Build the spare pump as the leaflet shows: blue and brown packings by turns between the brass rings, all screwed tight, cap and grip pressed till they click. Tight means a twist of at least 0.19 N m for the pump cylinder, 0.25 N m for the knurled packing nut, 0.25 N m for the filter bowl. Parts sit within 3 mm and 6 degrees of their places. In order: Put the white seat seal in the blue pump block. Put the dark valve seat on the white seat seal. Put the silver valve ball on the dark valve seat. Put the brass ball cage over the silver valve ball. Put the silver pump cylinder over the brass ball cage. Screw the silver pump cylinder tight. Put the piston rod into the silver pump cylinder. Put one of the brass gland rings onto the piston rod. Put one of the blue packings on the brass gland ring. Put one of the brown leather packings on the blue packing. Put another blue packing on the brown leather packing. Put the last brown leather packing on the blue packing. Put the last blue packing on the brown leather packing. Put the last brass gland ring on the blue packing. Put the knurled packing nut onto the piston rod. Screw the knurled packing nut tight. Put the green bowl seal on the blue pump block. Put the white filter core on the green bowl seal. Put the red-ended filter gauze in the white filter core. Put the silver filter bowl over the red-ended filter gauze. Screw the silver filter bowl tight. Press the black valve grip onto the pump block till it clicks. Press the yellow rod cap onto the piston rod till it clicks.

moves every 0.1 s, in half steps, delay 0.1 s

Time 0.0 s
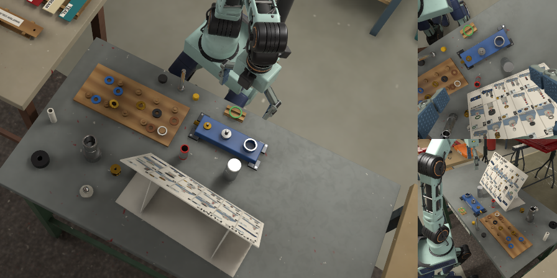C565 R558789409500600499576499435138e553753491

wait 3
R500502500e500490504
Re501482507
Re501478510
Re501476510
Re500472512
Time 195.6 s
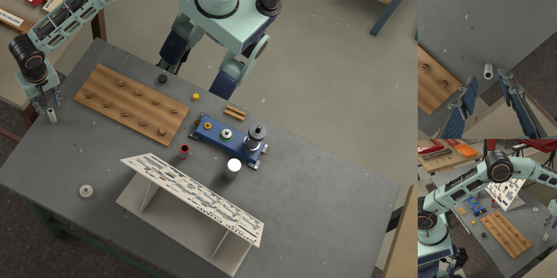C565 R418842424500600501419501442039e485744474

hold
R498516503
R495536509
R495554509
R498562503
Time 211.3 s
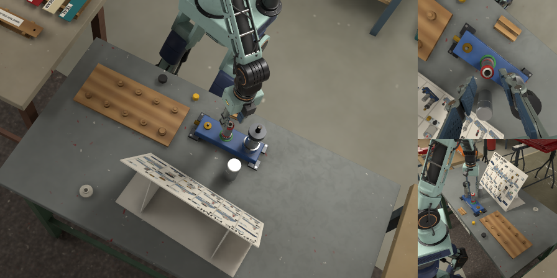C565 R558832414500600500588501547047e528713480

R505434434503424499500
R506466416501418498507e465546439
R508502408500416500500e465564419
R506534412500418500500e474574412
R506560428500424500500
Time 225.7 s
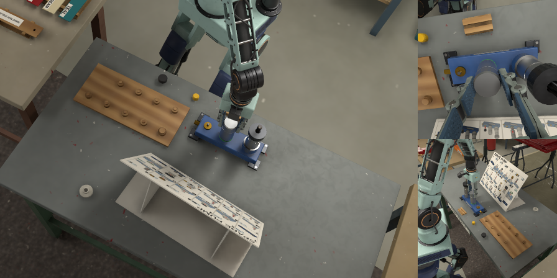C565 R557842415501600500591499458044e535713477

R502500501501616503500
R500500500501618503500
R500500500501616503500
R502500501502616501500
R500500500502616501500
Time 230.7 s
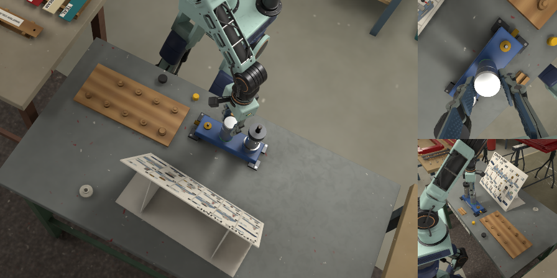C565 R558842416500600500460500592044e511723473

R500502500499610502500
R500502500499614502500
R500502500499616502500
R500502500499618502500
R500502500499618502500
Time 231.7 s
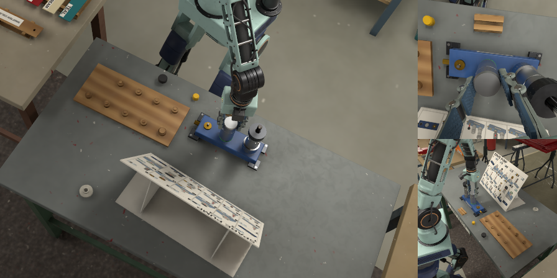C565 R557843415501600500596499473044e534713477

R502502501501618503500e526496503
R502502501501616503500
R502502501501616503500
R502502501502616501500
R502502501502616501500
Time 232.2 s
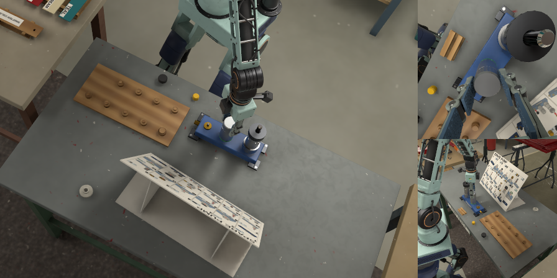C565 R557843415501600499529499404044e539712478

R502502501502618501500
R502502501501616503500
R502502501502600501500
R501502498500578500500
R501502498500544500500
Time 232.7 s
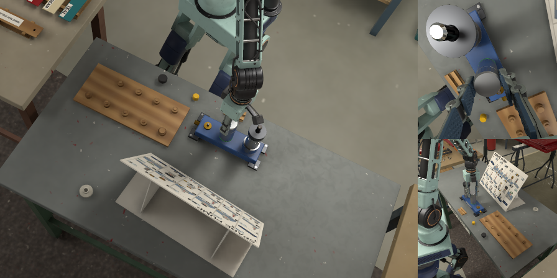C565 R557843416500600499434499425044e547711479

R501502498500516500500
hold
hold
R500502500500498500514
R498502499500492500509
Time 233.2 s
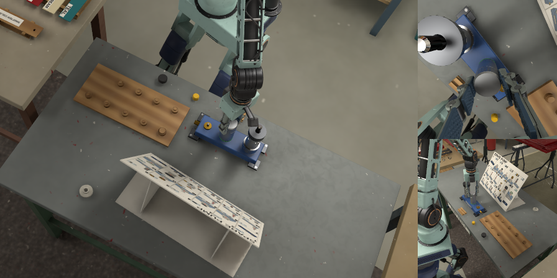C565 R557843416500600499424499435044e548711479

R498500499500458500500
R500500500500422500500
R500500500501398498500
R500500500501388498500
R498500499500382500500e466502495
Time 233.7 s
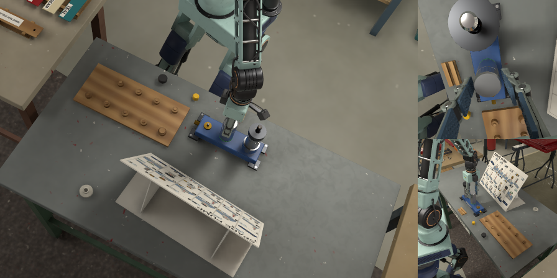C565 R557843416501600500487500401053e544712479

R500500500500384500500
R500500500501382498500
R501500498501382498500
R501500498501384498500
R500500500501382498500
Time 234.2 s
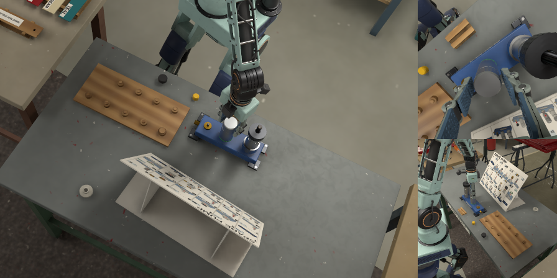C565 R557843415500600500583500444053e536713477

R500500500500382500500
R502500501500384500500
R502500501501384498500e463512493
R500500500501382498500
R498500499500384500500
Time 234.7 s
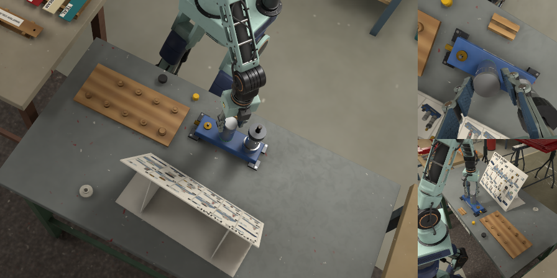C565 R557843416500600500592500539053e529715476

R500500500502382501500
R502502501502382501500e456520489
R500502500501384498500
R500500500501382498500
R500500500500384500500
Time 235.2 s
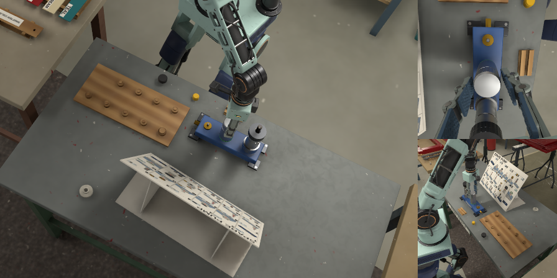C565 R557843416499600500505500600053e518720474

R500500500502394501500
R500500500503408499482
R500500500501446498500
R500500500500482500500
hold
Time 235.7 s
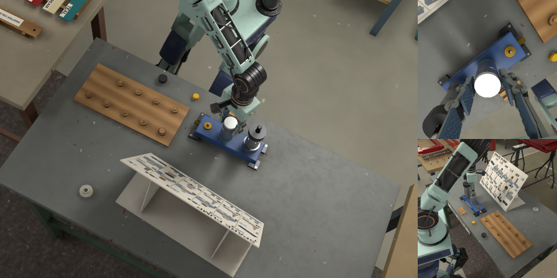C565 R557843416500600500434500575044e509725472

hold
hold
R502500501500506500500
R502500501500532500500
R502502501500564500500
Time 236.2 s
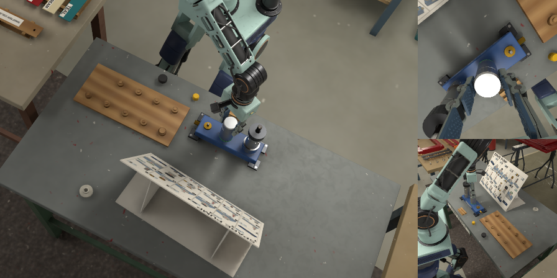C565 R557843416499600500438500578044e509725472

R502502501499590502500e531482506
R502502501499608502500
R502502501497616501500
R502502501497618501500
R500502500497620501500
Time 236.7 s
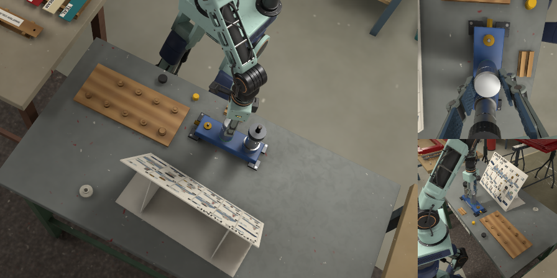C565 R557843416499600500525500597044e518720474

R500502500497618501500
R500502500499620502500
R500502500499616502500
R500502500499618502500
R500502500499616502500
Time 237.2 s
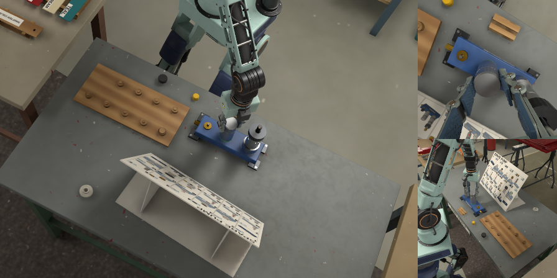C565 R557843416501600501598499520044e529715476

R500502500499618502500e529492505
R500502500498618503500
R500502500500618504500
R498502499501616503500
R498502499501618503500
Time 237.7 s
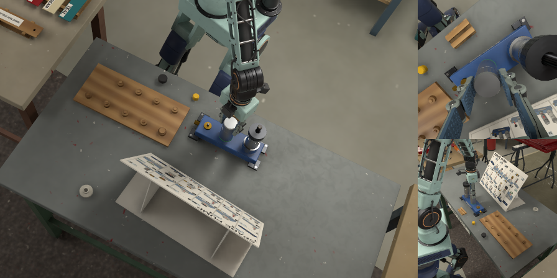C565 R557843416501600500562499421044e537713478

R498502499501618503500
R497502501501618503500
R497502501502614501500
R497502501502600501500
R497502501502580501500
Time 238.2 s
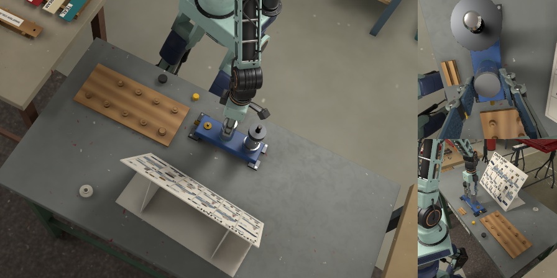C565 R557843416501600499460500408044e545712479

R503500499502548501500
R501500498
hold
hold
R501500498498516499500
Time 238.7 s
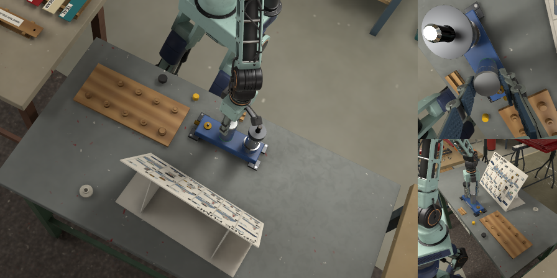C565 R557843416500600500436500423044e548712479

R501500498498528499500
R501500498499522502500
R500500500499510502500
hold
hold
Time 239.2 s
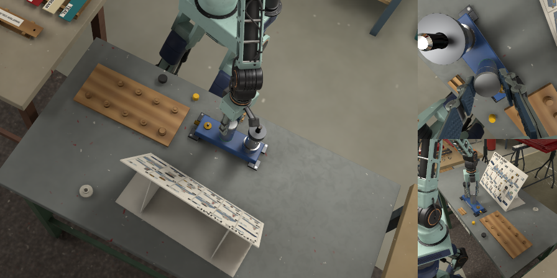C565 R557843416500600499427500431044e548712479

R500500500500516500500
R500500500500528500500
R500500500500522500500
hold
hold
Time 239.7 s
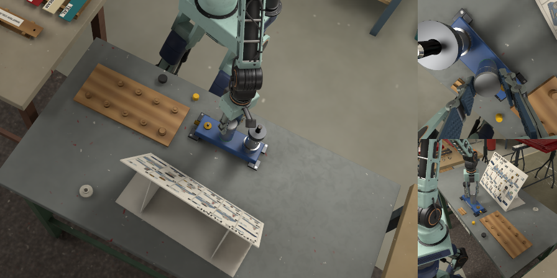C565 R557843416500600499419500441044e549712479

R500500500500514500500
R500500500500526500500
R500500500500520500500
hold
hold
